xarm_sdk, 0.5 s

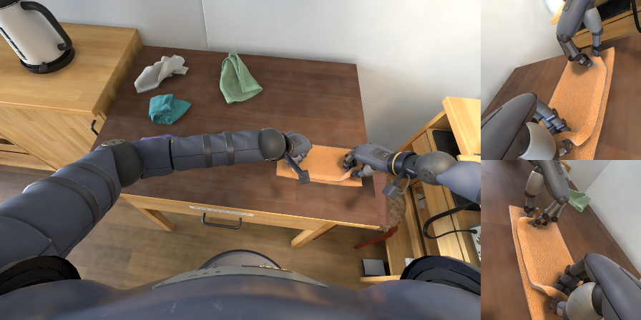R 417 -333 821, 5 4 -100, 80 59 6, 6, tips 15 35 124, 21 57 125, 4 55 126, -13 54 122, -28 55 109. L 448 -166 821, 3 -5 -100, -60 80 -6, 6, tips 15 -34 125, 21 -53 126, 4 -56 125, -13 -50 122, -28 -55 109. Base. Head 0 62. Camera 114 0 1458, 47 0 -88, 0 -100 0
right.set_servo_cartesian([417.4, -332.8, 821.1, 176.5, -0.3, 126.4])
right.set_gripper_position(57)
right.move_thumb(15.0, 34.5, 124.3)
right.move_index(21.0, 57.0, 125.1)
right.move_middle(4.4, 54.9, 125.5)
right.move_ring(-12.6, 54.2, 121.9)
right.move_little(-28.1, 55.0, 109.0)
left.set_servo_cartesian([448.1, -165.9, 821.2, -176.7, -0.2, -143.3])
left.set_gripper_position(50)
left.move_thumb(14.9, -33.8, 124.8)
left.move_index(21.3, -53.3, 126.1)
left.move_middle(3.9, -55.6, 125.3)
left.move_ring(-12.8, -50.0, 121.9)
left.move_little(-28.1, -55.1, 109.3)
base.move(0.0, 0.0, 0.0)
head.move(0.0, 62.0)

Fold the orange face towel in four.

right.set_servo_cartesian([419.3, -331.2, 820.9, 176.4, -0.3, 126.4])
right.set_gripper_position(0)
right.move_thumb(14.6, 37.5, 124.4)
right.move_index(21.2, 47.9, 124.9)
right.move_middle(4.3, 47.3, 125.1)
right.move_ring(-12.6, 46.5, 121.9)
right.move_little(-27.1, 50.0, 108.9)
left.set_servo_cartesian([449.4, -167.6, 821.0, -176.7, -0.2, -143.3])
left.set_gripper_position(0)
left.move_thumb(15.2, -39.4, 124.5)
left.move_index(21.0, -48.8, 125.0)
left.move_middle(3.7, -50.7, 125.1)
left.move_ring(-12.7, -47.8, 121.1)
left.move_little(-27.1, -49.1, 109.3)
base.move(0.2, 0.0, 0.0)
